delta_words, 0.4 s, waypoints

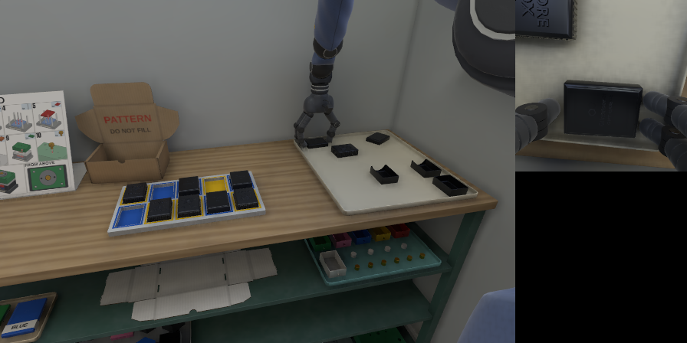R 207 472 1064, 0 100 0, -97 0 -24, 84, tips 0 -54 176, 15 52 178, -15 53 178. Base. Camera 498, -1 49 87, 100 2 0

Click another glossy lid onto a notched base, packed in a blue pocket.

R left 1 close 10t500505500i500495500m500495500 B500500500
